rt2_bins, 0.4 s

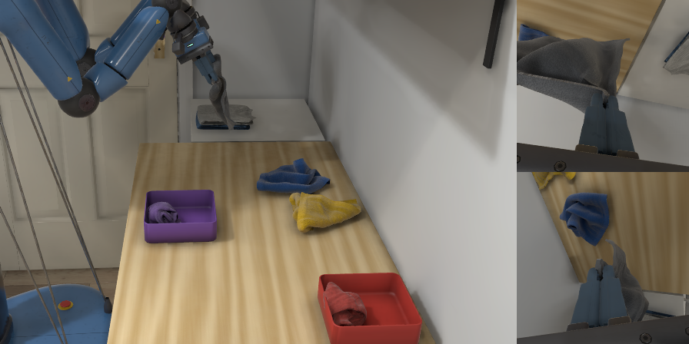R 549 10 1085, 50 4 -87, -86 11 -49, 4. L 553 184 1085, 50 -1 -87, -1 100 -1, 4. Base. Camera 453 -1630 1590, 13 89 -43, 99 -12 3

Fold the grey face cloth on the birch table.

0 143 128 126 126 128 128 243 143 127 126 128 129 128 252 128 128 128
